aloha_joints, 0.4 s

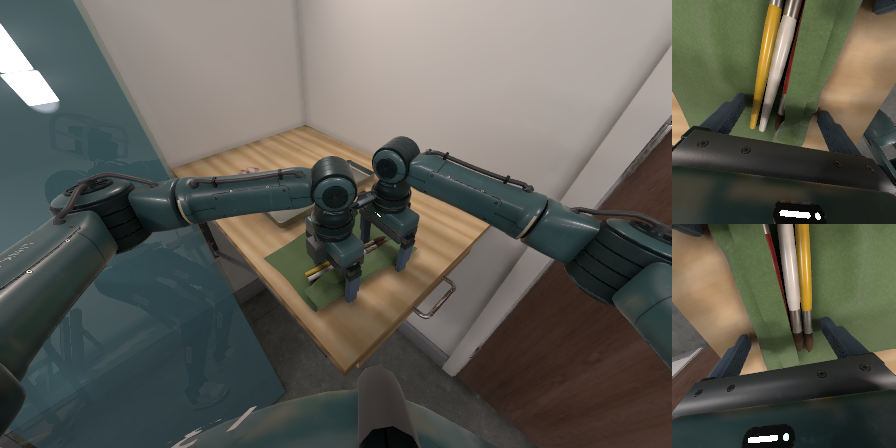R joints 75 14 -77 79 74 -97 -71, 503 -33 837, 0 -1 -100, 73 69 -1, 99. L joints 77 26 -83 103 79 -94 29, 421 60 837, -1 0 -100, -73 -68 0, 100. Torso joints 316. Base. Head 8 42. Camera 112 12 1251, 74 10 -67, 14 -99 0
[1.338, 0.447, -1.441, 1.794, 1.379, -1.648, 0.507, 0.91, 1.316, 0.248, -1.343, 1.374, 1.296, -1.688, -1.248, 0.90, 0.316, 0.000, 0.000, 0.000, 0.139, 0.731]

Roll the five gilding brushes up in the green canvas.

[1.336, 0.447, -1.439, 1.798, 1.378, -1.646, 0.510, 0.86, 1.314, 0.253, -1.342, 1.382, 1.296, -1.688, -1.246, 0.85, 0.316, 0.000, 0.000, 0.000, 0.139, 0.731]
